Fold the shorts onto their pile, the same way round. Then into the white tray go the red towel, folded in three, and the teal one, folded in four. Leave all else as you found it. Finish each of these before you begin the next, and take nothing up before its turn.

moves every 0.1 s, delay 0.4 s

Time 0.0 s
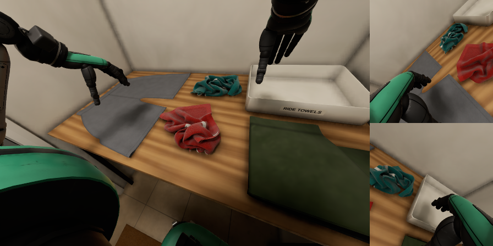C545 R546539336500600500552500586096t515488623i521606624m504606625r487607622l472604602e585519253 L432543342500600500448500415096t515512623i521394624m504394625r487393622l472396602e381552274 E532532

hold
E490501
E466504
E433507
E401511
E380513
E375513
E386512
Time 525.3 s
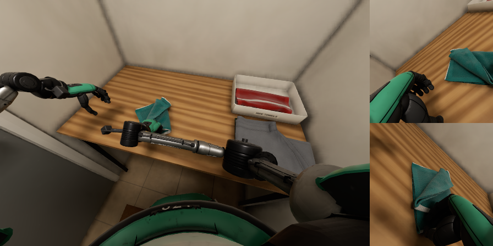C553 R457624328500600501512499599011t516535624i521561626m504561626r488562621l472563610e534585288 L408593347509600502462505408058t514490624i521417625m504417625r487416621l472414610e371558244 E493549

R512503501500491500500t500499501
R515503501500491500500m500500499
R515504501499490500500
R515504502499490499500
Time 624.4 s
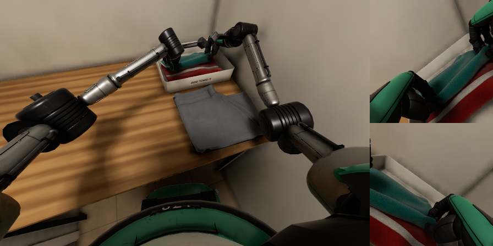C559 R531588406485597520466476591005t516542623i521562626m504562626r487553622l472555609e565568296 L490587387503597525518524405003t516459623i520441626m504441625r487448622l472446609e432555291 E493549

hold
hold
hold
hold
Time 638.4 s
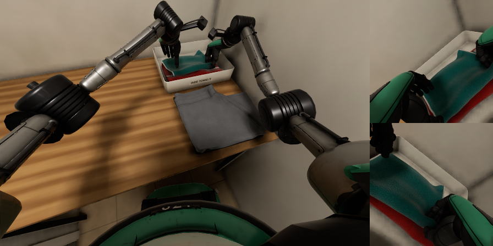C559 R534594399495600492463505593017t516535623i521567625m504566625r487563622l472565609e563562300 L490581386506599508517507402057t515489625i521417625m504417626r487417622l472414610e436549294 E493549

Rr500499500
Rl500499500
R500500500m500498500
hold
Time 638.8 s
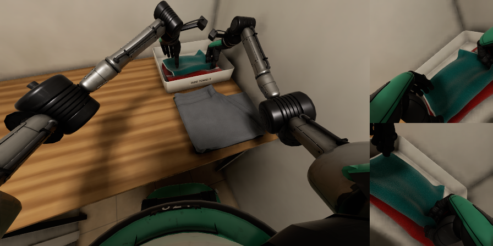C559 R534594398496600493463505593013t516536622i521565625m504564625r487561622l472563609e564563300 L490581386506599508517507402057t515489625i521417625m504417626r487417622l472414610e436549294 E493549

hold
Rt500501500r500499500
Rl500499500
Rt499500501i500498500
Rt499499501m500499500
hold
Rr500499500l500499500
Rr500498500
Rt500499500
hold
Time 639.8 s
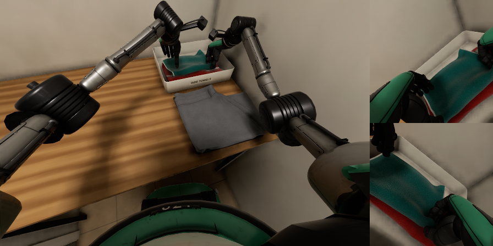C559 R534594398496600493463505593014t515535624i521564625m504563625r487559622l472561609e564563300 L490581386506599508517507402057t515489625i521417625m504417626r487417622l472414610e436549294 E493549

Ri500499500
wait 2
R500500499r500501500
R501499498t500498500i500499500m500501500r500504500l500503500
R501499497t500494500i500502500m500503500r500509500l500508500
R501499497t500496500i500501500m500502500r500507500
R501499498t500494501i500504500m500505500r500508500l500508500
R501499498501500501500t500497500i500502499m500503499r500503500l500503500
Rt500495500i500505499m500506499r500505500l500505500
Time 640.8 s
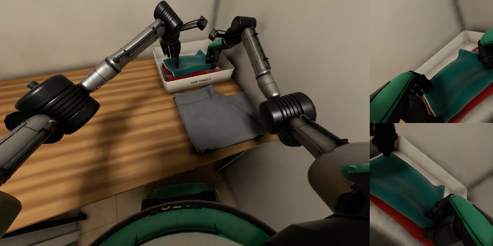C559 R534594398496600493463505593018t515532624i521565626m504564626r487560622l472562609e564563300 L490581386506599508517507402057t515489625i521417625m504417626r487417622l472414610e436549294 E493549

R500499499t500498500i501502500m500502500r500501500l500501500
R500498499t500495500i501505500m500504501r500504500l500504500
R500497500501500500500r500504500l500504500
R500497500t500496500i500505500m500503500r500505500l500505500
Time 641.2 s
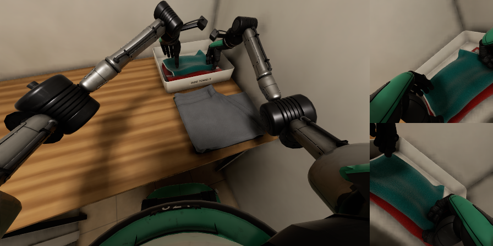C559 R534593397495600494463504593028t515526624i521569625m504569625r487568622l472570609e565564299 L490581386506599508517507402057t515489625i521417625m504417626r487417622l472414610e436549294 E493549

R500497500501501501500
R500497499t500497500m500503500r500503500l500503500
R500496499501500500500t500497500
R500496500502500500500t500496500m500503500r500503500l500503500
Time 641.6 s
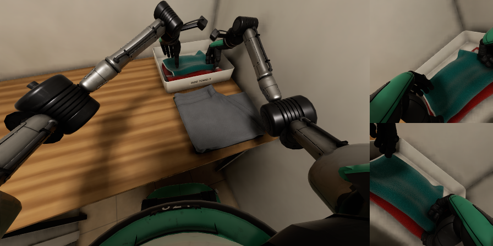C559 R534593397495600495463503593038t515521624i522574625m504573626r487573622l472575609e565565298 L490581386506599508517507402057t515489625i521417625m504417626r487417622l472414610e436549294 E493549

R500496500i500501500
R500495500501500501500t500497500i500502500m500503500r500503500l500502500
R500494500l500502500
R500494500501500500500t500498500i500503500m500503500r500502500l500502500
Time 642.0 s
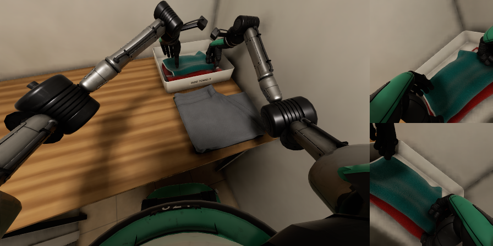C559 R534591397494600496464501593044t515518624i521577625m504576625r487577622l472579609e566565298 L490581386506599508517507402057t515489625i521417625m504417626r487417622l472414610e436549294 E493549

R499493501501500500500t500498500r500502500l501502500
R499492502501500501500t500497500i500503500m500502500r500502500l501502500
R499492502501500501500m500502500r500502500l500502500
R499491502501500500500t500498500i500502500m500502500r500502500l500502500
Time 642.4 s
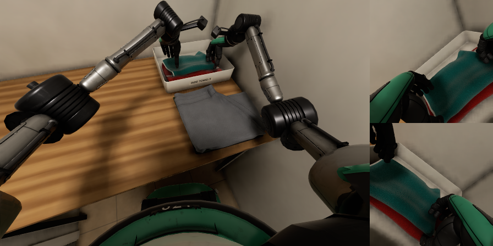C559 R534589397493600498464500593049t515515624i521579625m504579625r487580622l472582609e566565298 L490581386506599508517507402057t515489625i521417625m504417626r487417622l472414610e436549294 E493549

R499491502501500500500
R499494501
hold
hold
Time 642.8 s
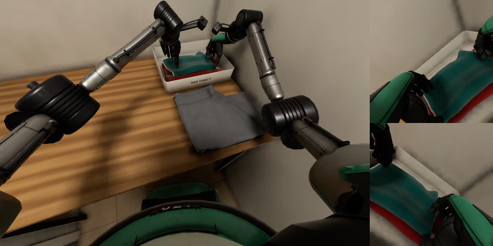C559 R534586398493600499464498593055t515512624i522582625m504582625r487582622l473584609e566564298 L490581386506599508517507402057t515489625i521417625m504417626r487417622l472414610e436549294 E493549

R500497501501500500500t500498500i499501500m500502500r500502500l500501500 L500497500t500502500i500498500m500498500r500499500l500499500
R500493502t500497500i499502500l500502500 L499494501t500503500i500497500m500497500r500497500l500498500
R500488503502500501500t500496500i500504500m500504500r500504500 L499490502501500500500t500504500i500496500m500496500r500496500l500497500
R499485503503500501500t500498500i500502500m500502500r500502500l500502500 L499488502
R499482504503500501500t500495500i500505500m500505500r500505500l500505499 L498485502501500501500t500505500i500495500m500495500r500495500l500496499
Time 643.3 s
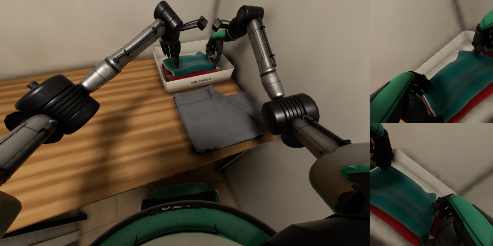C559 R534584398493600500464497593056t515511624i522583625m504583625r487583622l473585609e566563299 L490581386506599508517507402057t515489625i521417625m504417626r487417622l472414610e436549294 E493549

R499480505502500501500t500497500i500502500m500502500r500502500l500502499 L498483503501500501500t500503500i500497500m500497500r500497500
R498480506502500501500t500493500i500507500m500507500r500506500l500505498 L498482504502500500500t500506500i500494500m500494500r500494500l500495498
R498479506502500501500t501497500i500503500m500503500r500502500l500503499 L498482504t500504500i500497500m500497500r500497500l500497499
R499479506502500501500t501493500i500507500m500507500r500507500l500507497 L497482504t500506500i500494500m500494500r500494500l500495498
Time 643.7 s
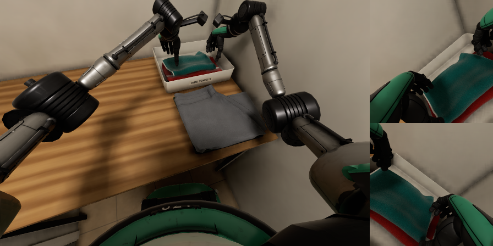C559 R534580400492600503464494593063t515508624i521586625m504586625r487587622l472588609e566562300 L490577387506599509517508402064t515493625i521413625m504413626r487413622l472411609e436548294 E493549

R499479505t500497500i500503500m500503500r500503500 L498481504501500500500i500497500m500496500r500496500
R498479505501500500500t500494500i500506500m500506500r500507500l499507497 L498481504t500506500i500495500m500494500r500494500l500495498
R497479506501500500500t500497500i500503500m500503500r500503500l499505498 L497481504
R498480506501500500500t500495500i500505500m500506500r500506500l499507497 L497481505501500501500t500505500i500495500m500495500r500495500l500496498
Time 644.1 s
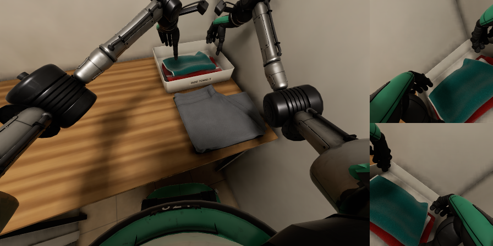C559 R533572402490599506464491593075t515502625i521592625m504592625r487592622l473592608e565558302 L489570389506599511517510402076t515498625i521408626m504408626r487407622l472407608e437544295 E493549

R498479505m500503500r500503500l500503498 L498481505i500496500l500496498
R498479505501500500500t500495499i500504500m500505500r500505500l500504498 L498480505t500504499i500496499m501496499r500496500l500496498
R498479506 L498481504
R498481506t500497499i500503499m500504500r501504500l499505497 L498482504t500503499i500497499m500497500r501497500l500498499
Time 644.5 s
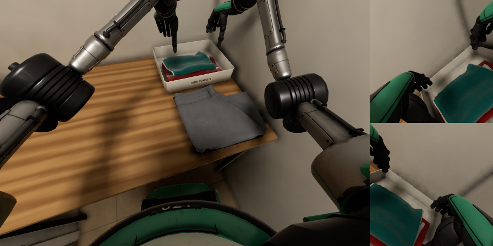C559 R532563405489599508464489593087t515496625i521598625m504598625r487598622l472598606e563552305 L488562391506599512517511402089t515506625i521402626m504401626r487401622l472402606e438540296 E493549

R498483505l499502499 L498485504i500496499
R499488503t500498499i500502499m501502499r500502500l500502499 L498488503501500500500t500502499m500498500r500498500l500498499
R499491502m501501500 L499491502i500498499
Ri500501500m500501500 Lt500501500m500499500
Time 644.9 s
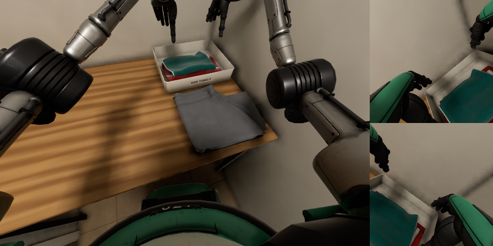C559 R531554408489599509464488593096t515490624i521603625m503603626r487604622l472601604e561545307 L487554393505599512517511402096t515510624i521399626m504397625r487396622l472397603e440535297 E493549

hold
L500500500
hold
hold
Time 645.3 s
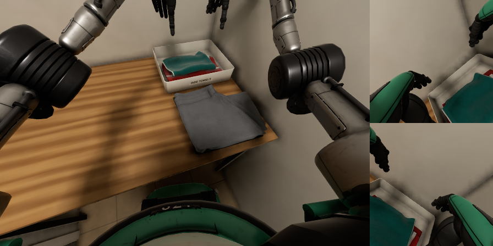C559 R531548409489599509464488593096t515488623i521605624m504606625r487607622l472604603e559539309 L486548394505599513517512402096t515512623i521395624m504394625r487393622l472396602e442531297 E493549

hold
hold
hold
hold
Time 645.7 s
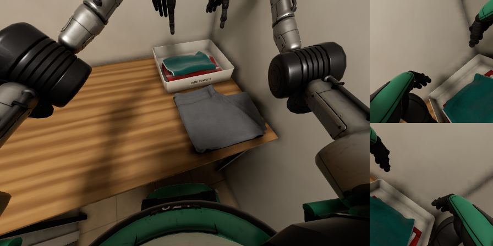C559 R531548409489599509464488593096t515488623i521606624m504606625r487607622l472604602e559539309 L486548395505599513517512402096t515512623i522394624m504394625r487393622l472395602e442531297 E493549

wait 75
B497501509
B492502524
B487502542
R498497497501500500500 B483503555
B480504562
B479504563
R500499499 B481503559
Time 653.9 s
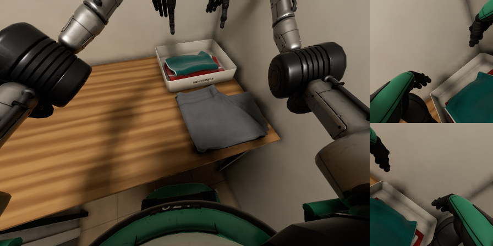C559 R531549409489599508464488593096t515488623i521606624m504606625r487607622l472604602e558539308 L486549394504599513517512402096t515512623i522394624m504394625r487393622l472395602e441531296 E493549

B485502549
B490502533
B496501516
hold
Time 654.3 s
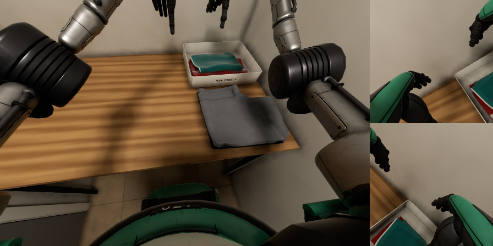C559 R531548409489599509464487593096t515488623i521606624m504606625r487607622l472604602e559539309 L486548395505599513517512402096t515512623i522394624m504394625r487393622l472395602e442531297 E493549

hold
hold
hold
hold
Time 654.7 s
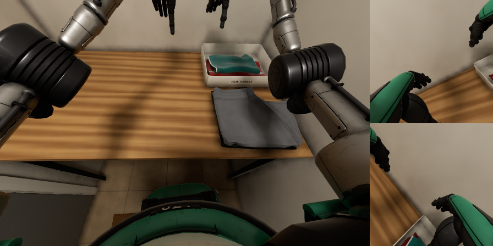C558 R530548410489599510464487593096t515488623i521606624m504606625r487607622l472604602e558539310 L486547395505599514517513402096t515512623i522394624m504394625r487393622l472395602e440531298 E493549

hold
hold
hold
hold
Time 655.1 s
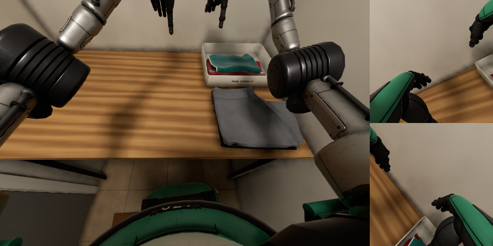C558 R529548410489599510464487593096t515488623i521606624m504606625r487607622l472604602e556539310 L485548395505599514517513402096t515512623i522394624m504394625r487393622l472395602e439532298 E493549

hold
hold
hold
hold
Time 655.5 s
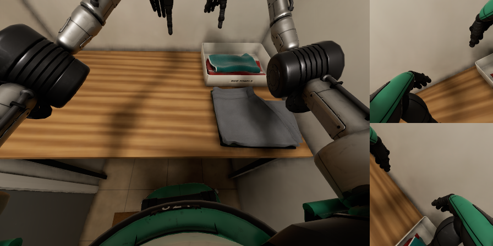C558 R528548410489599509464487593096t515488623i521606624m504606625r487607622l472604602e555539310 L484548395505599513517512402096t515512623i522394624m504394625r487393622l472395602e438532298 E493549

hold
hold
hold
hold
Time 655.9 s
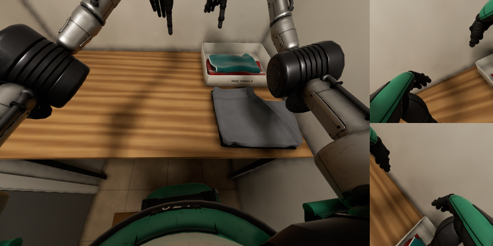C558 R528548410489599509464487593096t515488623i521606624m504606625r487607622l472604602e555539310 L484548395505599513517512402096t515512623i522394624m504394625r487393622l472395602e438532298 E493549

hold
hold
hold
hold
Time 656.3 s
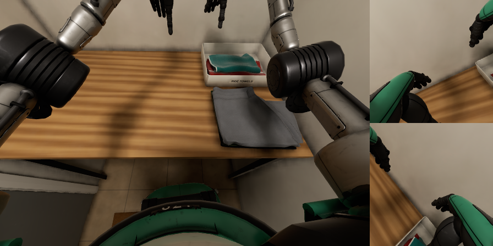C558 R528548410489599509464487593096t515488623i521606624m504606625r487607622l472604602e555539310 L484548395505599513517512402096t515512623i522394624m504394625r487393622l472395602e438532298 E493549

hold
hold
hold
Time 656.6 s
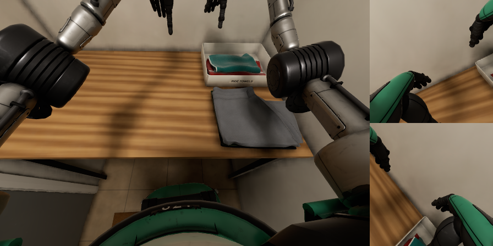C558 R528548410489599509464487593096t515488623i521606624m504606625r487607622l472604602e555539310 L484548395505599513517512402096t515512623i522394624m504394625r487393622l472395602e438532298 E493549

hold
hold
hold
hold
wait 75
done
